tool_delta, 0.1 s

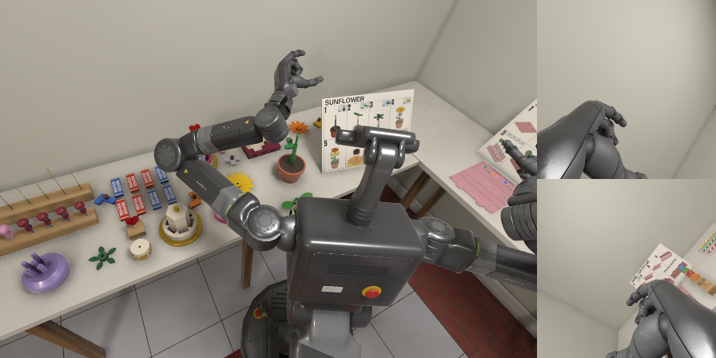R 640 417 492, -4 -5 100, 100 7 4, 51, tips 15 1 124, 15 91 126, 6 44 75, -10 41 67, -22 39 60. L 147 397 745, 80 -2 60, 56 40 -73, 51, tips 15 -1 124, 15 -91 126, 6 -44 75, -10 -40 66, -21 -39 60. Base. Camera 886, 7 76 64, 100 -8 0

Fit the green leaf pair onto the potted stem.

R499482516516493490487t500511500i500490500m500500500r500500500l500501501 L512482446498487496486t500489500i500510500m500500500r500500500l500500500
